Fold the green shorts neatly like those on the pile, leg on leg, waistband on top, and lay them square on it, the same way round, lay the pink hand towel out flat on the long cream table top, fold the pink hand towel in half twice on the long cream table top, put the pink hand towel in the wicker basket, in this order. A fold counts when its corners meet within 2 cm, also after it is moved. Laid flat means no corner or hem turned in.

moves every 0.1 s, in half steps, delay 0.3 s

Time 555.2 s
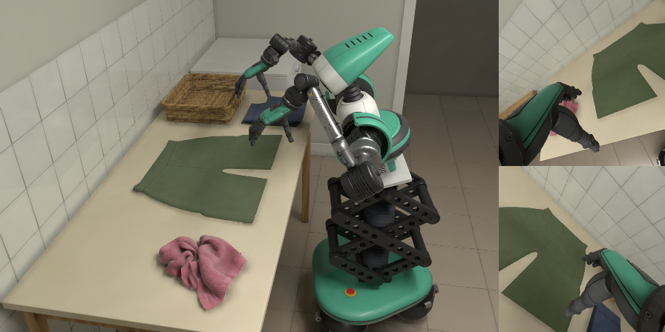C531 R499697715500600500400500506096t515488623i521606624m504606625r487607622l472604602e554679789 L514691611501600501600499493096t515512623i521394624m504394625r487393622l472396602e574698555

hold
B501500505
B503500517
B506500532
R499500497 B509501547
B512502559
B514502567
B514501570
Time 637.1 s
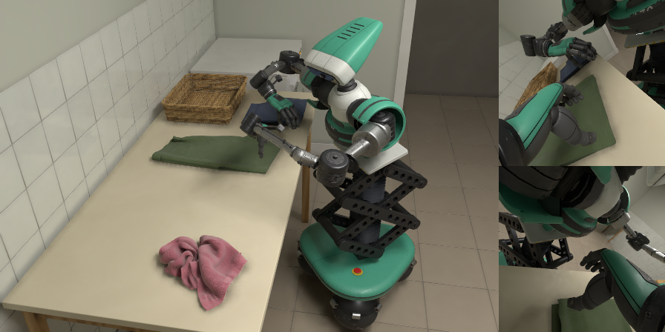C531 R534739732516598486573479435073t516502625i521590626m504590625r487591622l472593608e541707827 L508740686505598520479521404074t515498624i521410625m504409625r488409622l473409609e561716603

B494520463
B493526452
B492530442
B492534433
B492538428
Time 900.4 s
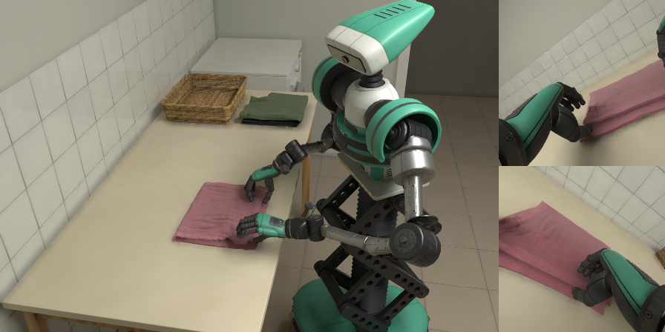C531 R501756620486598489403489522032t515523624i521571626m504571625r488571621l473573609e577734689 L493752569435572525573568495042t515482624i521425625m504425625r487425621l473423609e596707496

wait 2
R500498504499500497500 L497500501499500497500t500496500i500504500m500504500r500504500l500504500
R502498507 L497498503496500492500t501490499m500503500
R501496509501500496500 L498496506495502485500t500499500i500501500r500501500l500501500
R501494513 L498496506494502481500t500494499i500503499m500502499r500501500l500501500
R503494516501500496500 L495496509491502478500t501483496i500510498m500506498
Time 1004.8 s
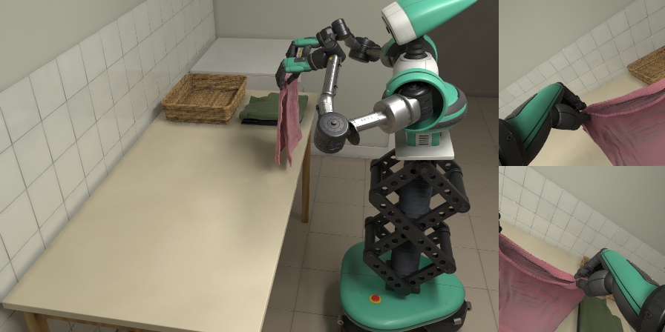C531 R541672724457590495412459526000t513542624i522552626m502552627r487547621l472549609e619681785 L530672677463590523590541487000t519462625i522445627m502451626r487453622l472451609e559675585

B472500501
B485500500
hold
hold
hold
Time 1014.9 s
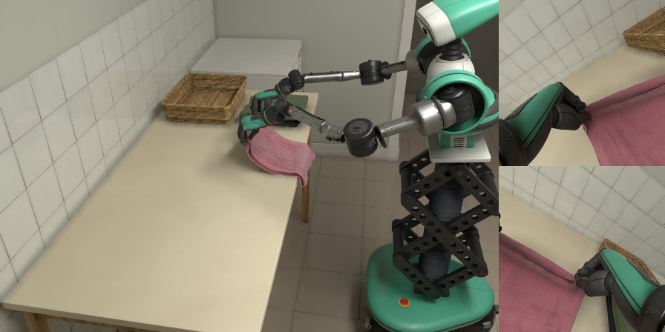C531 R501729732470595491407472524000t513542624i522552626m502552627r487547621l472549609e621696755 L491729686476595521595527484000t520462625i522445627m502451626r487453622l472451609e582690605

L498500499
hold
hold
hold
hold
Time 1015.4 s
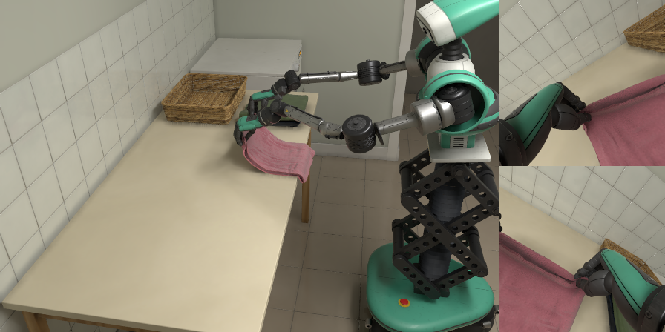C531 R498730733470595491407473524000t513542624i522552626m502552627r487547621l472549609e619695752 L488730686476595520595527484000t520462625i522445627m502451626r487453622l472451609e582689609

hold
R500500500
hold
hold
hold
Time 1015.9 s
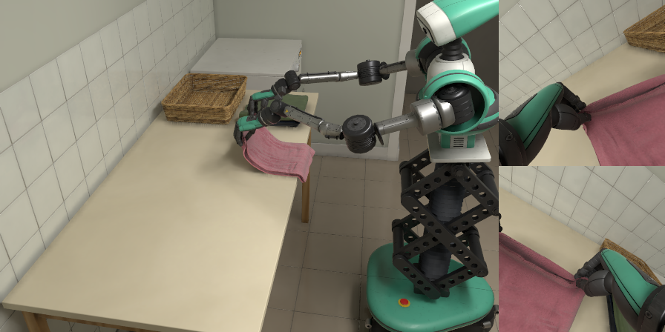C531 R498730733470595491407473524000t513542624i522552626m502552627r487547621l472549609e619695752 L488730686476595520595527484000t520462625i522445627m502451626r487453622l472451609e582689609

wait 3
B501500500
B505500500
B511500500
B517500500
B522500500
B526500500
B529500500
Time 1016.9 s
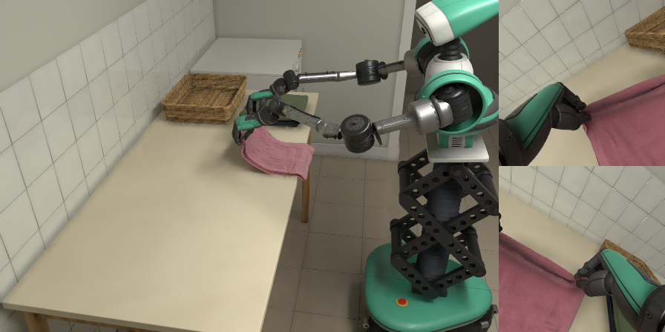C531 R496729733470595491407472524000t513542624i522552626m502552627r487547621l472549609e616695752 L486729687476595520595527484000t520462625i522445627m502451626r487453622l472451609e580689610

B532501499
B534501499
B535500500
B535500500
B534500500
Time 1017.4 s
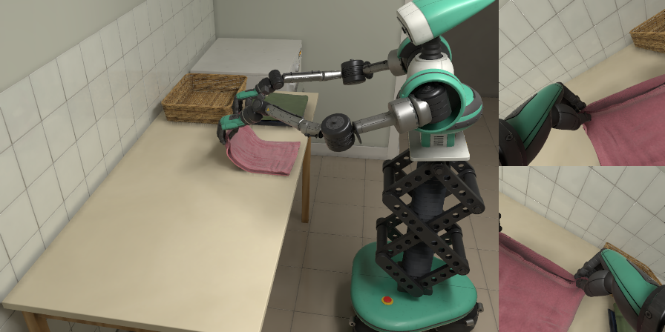C531 R481730737470595491407473525000t513542624i522552626m502552627r487547621l472549609e602695756 L471730690476595520595527484000t520462625i522445627m502451626r487453622l472451609e565689613

B533500500
B530500500
B527501499
B523501499
B519500500
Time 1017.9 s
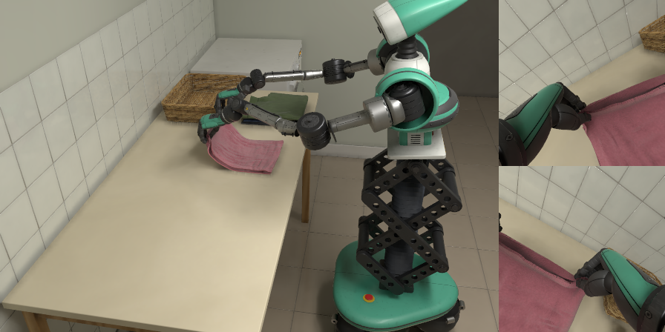C531 R462730741470595491407473524000t513542624i522552626m502552627r487547621l472549609e584695760 L452730694476595520595527484000t520462625i522445627m502451626r487453622l472451609e547689617

B513500500
B508500500
hold
hold
hold
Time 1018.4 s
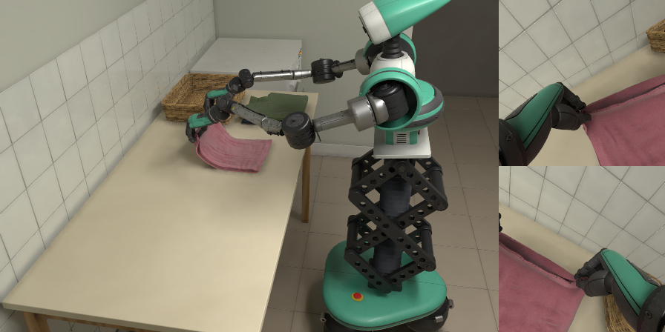C531 R452730743470595491407473525000t513542624i522552626m502552627r487547621l472549609e573695762 L442730697477595520595527484000t520462625i522445627m502451626r487453622l472451609e536689619

hold
hold
R503496499 L503496499
R510488497 L510488497
R517482496501500503500 L517482494501500503500
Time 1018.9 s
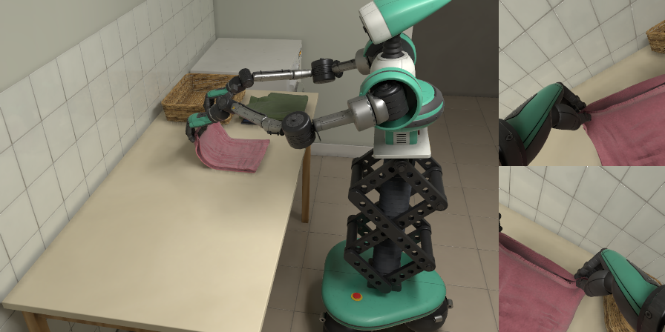C531 R452730743470595491407473525000t513542624i522552626m502552627r487547621l472549609e572695762 L442730697476595520595527484000t520462625i522445627m502451626r487453622l472451609e535689620

R522480493 L522480493
R529478492499500502500 L527478491501500503500
R534476489500500504500 L534476489500500504500
R540484490500500504500 L540484490500498504500
R542492490500500504500 L544492491502498505500
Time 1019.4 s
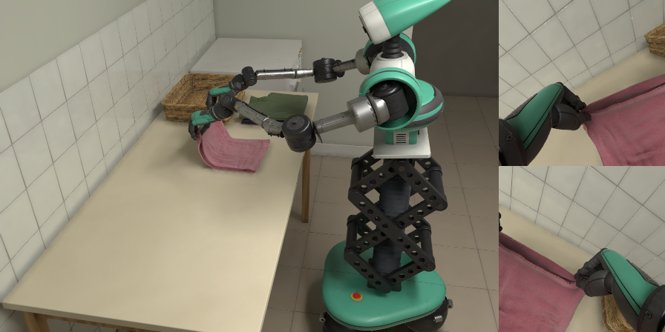C531 R456726742469595492407471525000t513542624i522552626m502552627r487547621l472549609e575695765 L446726696475595521595528484000t520462625i522445627m502451626r487453622l472451609e535690615

R544496491502500507500 L546496492502500507500
R544498491501502509500 L546498492501500509500
R547500490501502509500 L544500491501498509500e511508466
R545502489501502509500 L544500491501498509500
R544504491503502510500e535510522 L544500491503498510500
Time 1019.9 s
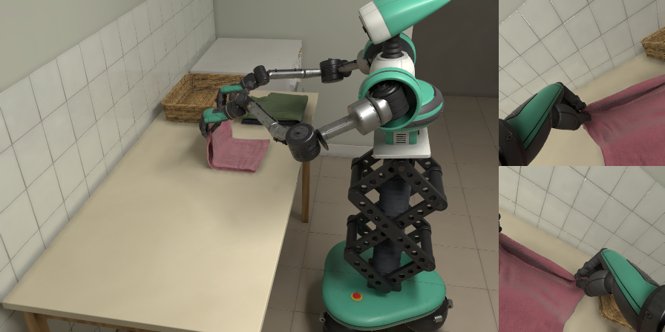C531 R467723739463593493409466525000t513542624i522552626m502552627r487547621l472549609e583699772 L457724693469593522593534485000t520462625i522445627m502451626r487453622l472451609e537692605

R544506491503502510500e537508520 L544506491503500510500
R544512491502502511500 L543512493502500511500
R542516490502502511500 L541518492502500511500
R540522491502502511500 L537522493502500511500
R537524493502504511500 L534524494502500511500
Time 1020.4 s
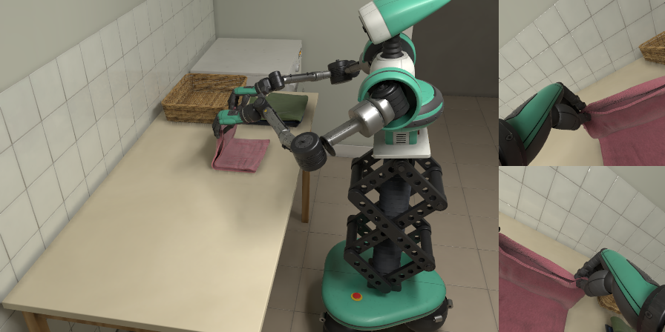C531 R478724737454589496414457526000t513542624i522552626m502552627r487547621l472549609e593702778 L468724690460589523589543488000t520462625i522445627m502451626r487453622l472451609e541696596

R538526491502504511500 L534526494502500511500
R537526493504502512500 L537528493502498511500
R537526493504502512500 L537528493504498512500
R538528491502504511500e532516501 L535528492503500514500e518518487
R537530493503504514500 L534528494501500513500e517516489
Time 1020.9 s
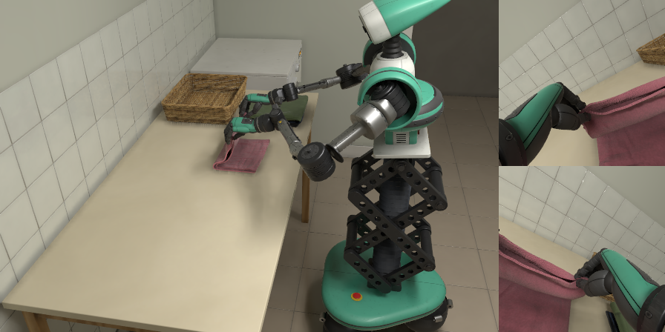C531 R489730735444583499420447527000t513542624i522552626m502552627r487547621l472549609e603708780 L478731688451583525584553489000t520461625i522445627m502451626r487453622l472451609e547702591

R535530492503504514500 L533530493501500513500e518520492
R535530492503504514500 L533530493503500514500e522522493
R535530492503504514500 L533532493503498514500e521522495
R533532491503504514500 L530532494503498514500
R531534492503504514500 L527532495503500514500
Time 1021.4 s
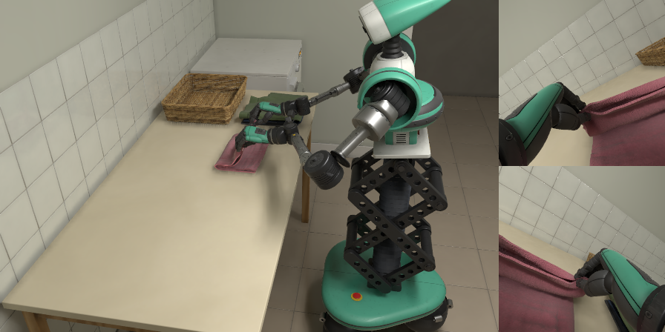C531 R498738733434575504428436528000t513542624i522552626m502553627r487547621l472549609e612713780 L487738686440576527577564491000t520461625i522445627m502451626r487453622l472451609e552707587

R526530495504504512500 L523530496504500512500
R521524495503502510500 L520526497503500510500
R517518496501502509500 L513520499501502509500
R511514498502504507500 L509512499502502507500
R504508500 L504506500
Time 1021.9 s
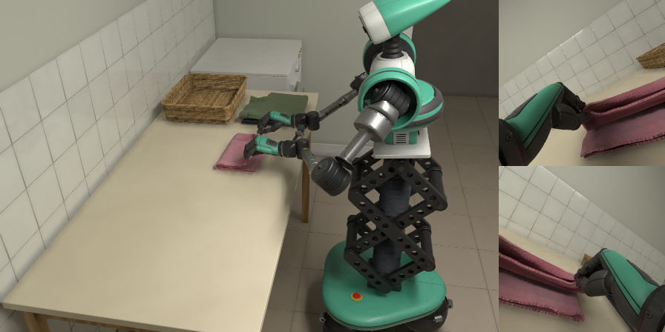C531 R506746731426567508438427528000t513542624i522552626m502553627r487547621l472549609e620718777 L494746685431567529569573494000t520461625i522445627m502451626r487453622l472451609e557713586

hold
L500500500
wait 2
R503500499 L500500500499500502500
R503502499501500503500 L501502498
R504504500 L503506499501498503500
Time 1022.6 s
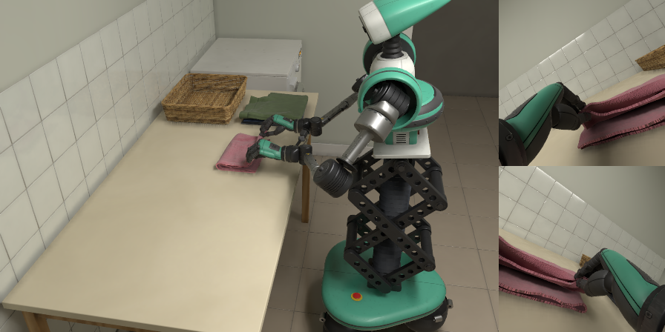C531 R508749731424564510441425529000t513542624i522552626m502553627r487547621l472549609e621720775 L495749685429564530566575494000t520461625i522445627m502451626r487453622l472451609e559715586

R505506498 L503506497
R508508496501500503500 L503508497501500503500
R508508495500500504500 L503508497500500504500
R508508496 L505508498
R505508498501500503500 L503508497501498503500
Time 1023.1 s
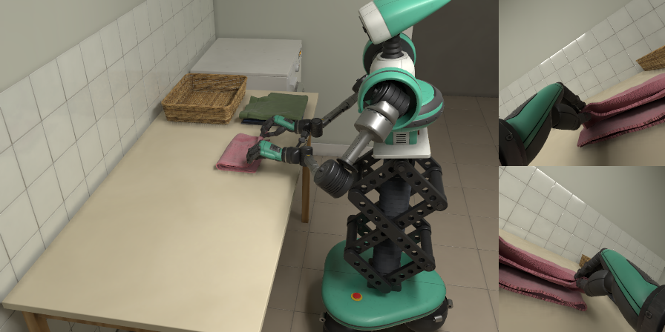C531 R508749730423563511442424528000t513542624i522552626m502553627r487547621l472549609e622721775 L496750684428563530565576495000t520461625i522445627m502451626r487453622l472451609e560715587

R504504500 L503506497
R503502499
L500500500
hold
hold
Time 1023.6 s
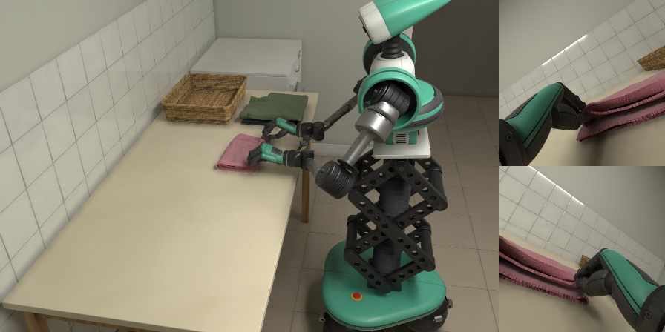C531 R510752729421561511444422528000t513542624i522552626m502553627r487547621l472549609e623722774 L497752684426561529563578496000t520461625i522444627m502451626r487453622l472451609e561717587

hold
R502500501
R503500499 L503500499
L504500500
R503498499 L504500500
L504498500500502500500
R503500499
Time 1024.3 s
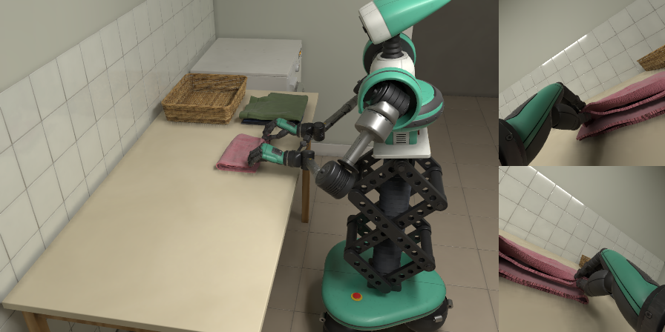C531 R510752729421561511444422528000t513542624i522552626m502553627r487547621l472549609e623722774 L497752684426561529563578496000t520461625i522445627m502451626r487453622l472451609e561717587

L503500499
R502500501 L503500499
R502500501
hold
hold
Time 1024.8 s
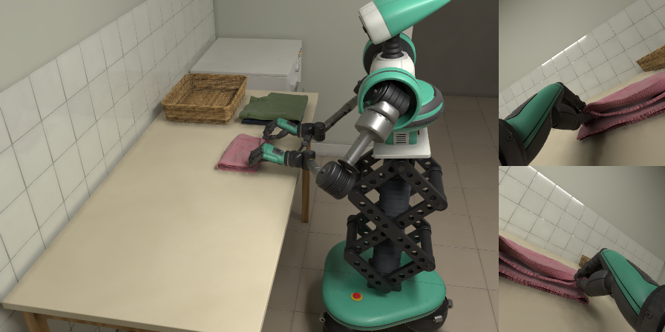C531 R511752729421561511444422528000t513542624i522552626m502553627r487547621l472549609e623722774 L498752684426561530563578496000t520461625i522445627m502451626r487453622l472451609e561716587

hold
R500498500t507535480i496476488m503487492r500502500l500502500 Lt501461478i496528487m503510493r500498500l500499500
Rt505516492i498491496m502499496r500509501l499507501 L498498499t498481491i498512495m502499497r500492500l497491501
R497496501t503491500i499510499m501511498r499516501l499517501 Lt496506498i499493498m501487499r500482500l499484501
Rt502482501i499516499m501514499r500518501l500516500 L497496501t495515500i499487499m501486500r500481500l501484500
R499496502t503480502i498517499m501513499r501512499l500512499 Lt495517500i499486498m502484500l502487499
Rt501487501i499511500m501508500r501507499l501506499 L500496500r500494500
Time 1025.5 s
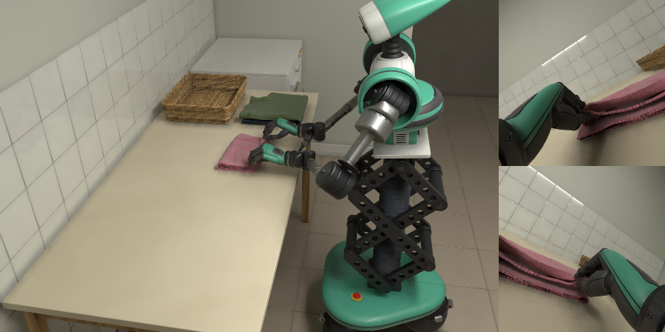C531 R511752729421561511444422528000t512542623i522554626m503556627r487553622l472553610e623722774 L498752683426561530563578496000t520461625i522444627m503447625r487448622l471446610e561716586

R497498501t500496500i500503500m500502500l501505499 L498496499t499504500i500497500m501495500l500495499
R498498499i500499500l501504500 Lt500499500i500501500m499500500l500498500
Rt500501500m500499500 Lm499501500
R500498500i500499500 Lm500501500
hold
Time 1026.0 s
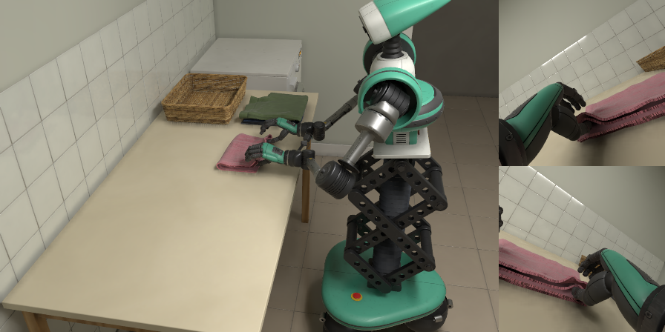C531 R510751729421561511444422528032t515524624i521570625m504570625r487569621l473570609e623721774 L497751683426561530562578496032t514477624i521429625m504430625r487431622l472429609e561716586

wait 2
R504500500 L504498500
R507500498 L507498498
R511498498 L511500498e497496497
R514498497 L516500497
R519500494 L520498497
R522500493 L524498494
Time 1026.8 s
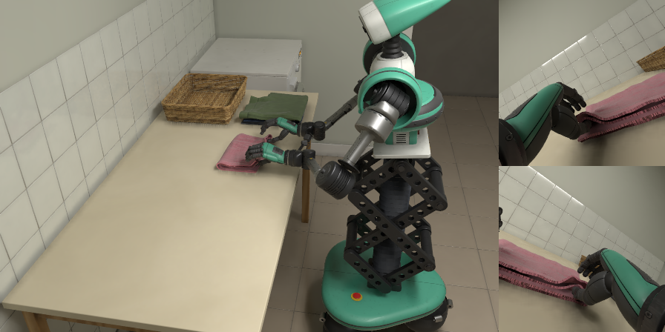C531 R511751729421561511444422528030t515524625i521569625m504569625r487569621l473572609e624721774 L498751683426561530563578496029t515475624i521431625m504431625r487431622l472429609e561716586

R524498494497502501500e507494505 L524498494
R523498496 L524500494
R521500495500500500500 L523500496
R521500495 L523498496
R519498494 L521498495
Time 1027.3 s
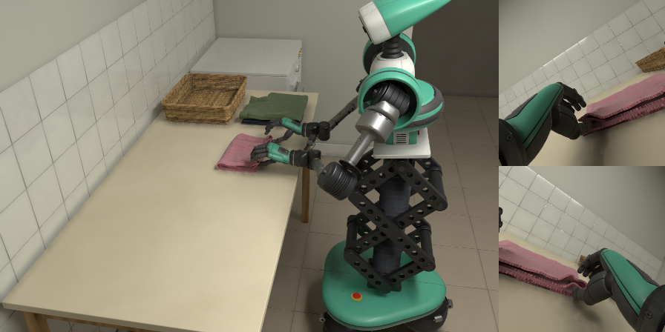C531 R516751728421561511444422528030t515524625i521569625m504569625r487569621l473572609e626721775 L503751682426561530562578496029t515475624i521431625m504431625r487431622l472429609e562716584

R517498496 L518500496
R512500496 L513500499
R509500499 L509500499
R504500500
hold
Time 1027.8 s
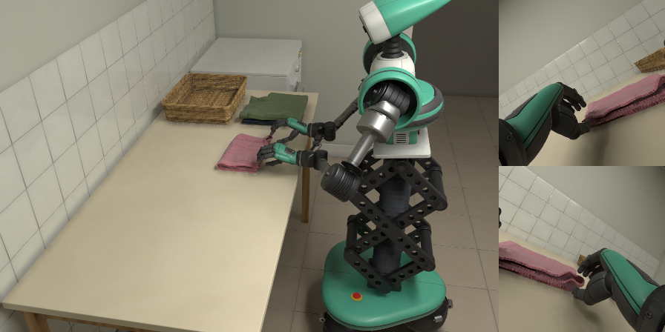C531 R521750727421561511444422528030t515524625i521569625m504569625r487569621l473572609e629720776 L509750681426561530563578496029t515475624i521431625m504431625r487431622l472429609e564716583

L500498500
hold
R500498500
R499496502500500496500 L500496500497500497500
R499492502499500491500 L498492499496500492500
R497488501499498487500 L497490501496502488500
R495484502497498484500 L496488500494502483500
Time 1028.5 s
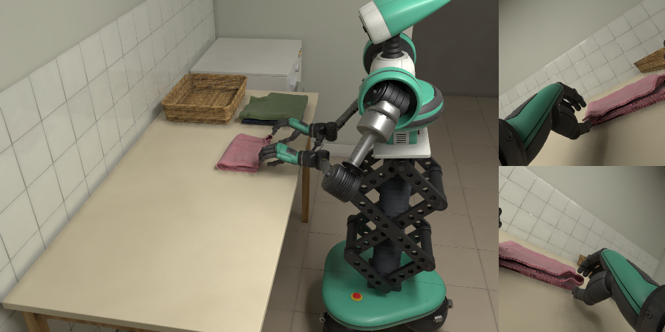C531 R522750726421561511444422528030t515524625i521569625m504569625r487569621l473572609e629720776 L510750681426561530563578496029t515475624i521431625m504431625r487431622l472429609e565717582

R494482504496496477500 L493484502493502478500
R493480506495496473500 L493484502492502476500e479478492
R492482505495496473500 L491486501491504473500
R492488504495496473500 L491490501489504472500
R492492504495496473500 L490492503489504472500
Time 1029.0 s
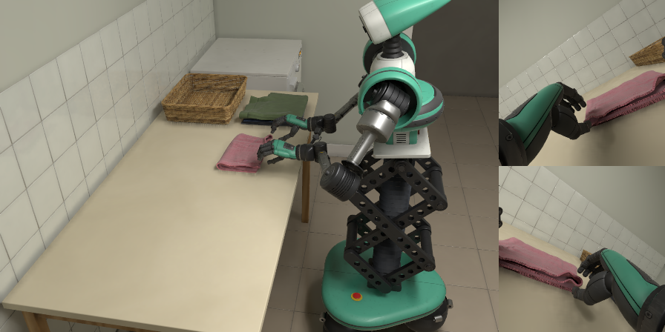C531 R522748727430571509433431529030t515524625i521569625m504569625r487569621l473572609e629717779 L510748681436571528572569491029t515475624i521431625m504431625r487431622l472429609e563714581

R492494505495496473500 L492496504491502473500
R490498505496496471500 L490498503491502473500
R490498505496496471500e469482510 L490500503491502473500
R490500505493498472500 L489500502491502473500
R489500507493498472500 L489500502491502473500
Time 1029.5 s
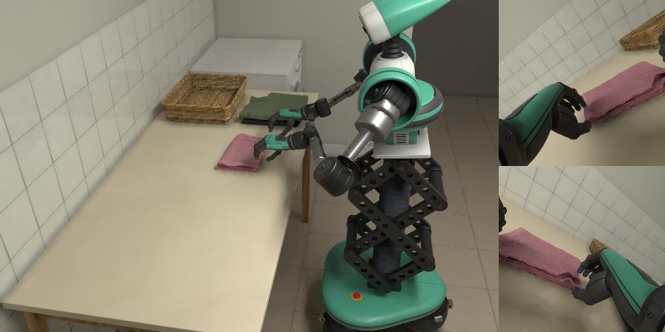C531 R520745728451587503417452529030t515524625i521569625m504569625r487569621l473572609e624713783 L508746681456587522586547483029t515475624i521431625m504431625r487431622l472429609e558709580

R488500504493496472500 L490502503491504473500
R488500504495496473500 L490502503491504473500e478482513
R492504504495498473500 L492504504493502474500e477482515
R493508502495498474500 L493508502493502474500
R496516500496498482500 L496514500494502481500
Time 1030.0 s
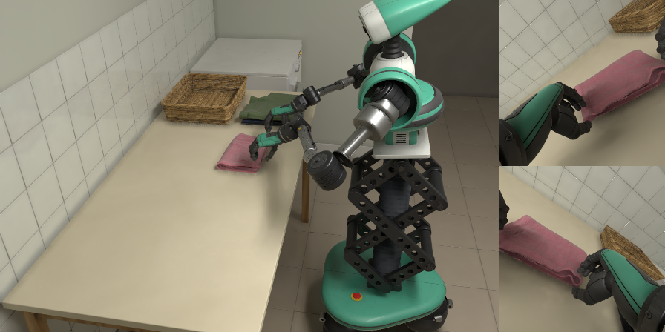C531 R518746729475597497407477528030t515524625i521569625m504569625r487569621l473572609e615709784 L506747682480597515595523477029t515475624i521431625m504431625r487431622l472429609e553705583

R497524501498498489500 L497518501498500489500
R500526500498500493500 L500520500498500493500
R500522500498500495500 L500518500
R500516500 L500514500499500497500
R500512500 L500508500
